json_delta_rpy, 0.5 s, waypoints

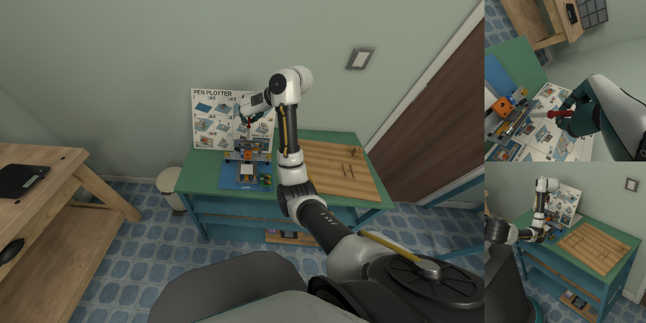R 574 -181 281, 49 -6 -87, 16 99 2, 1, tips 15 34 124, 16 55 126, 6 45 65, -10 42 58, -22 41 53. Base. Head -15 48. Camera 82 -23 655, 62 -17 -76, -26 -97 1

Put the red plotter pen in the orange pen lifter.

{"arm": {"position": {"x": -23.1, "y": 6.4, "z": -44.7}, "rotation": {"roll": 0.1, "pitch": 9.0, "yaw": -0.1}, "grip": 0.00, "thumb": {"thumb_x": 2.0, "thumb_y": 12.0, "thumb_z": -4.0}, "index": {"index_x": 2.0, "index_y": -12.0, "index_z": -5.0}, "middle": {"middle_x": 0.0, "middle_y": 0.0, "middle_z": -2.0}, "ring": {"ring_x": 0.0, "ring_y": 1.0, "ring_z": -2.0}, "little": {"little_x": 0.2, "little_y": 0.4, "little_z": -1.4}}, "base": {"forward": -0.1, "left": 0.1, "turn_left": 0.0}}
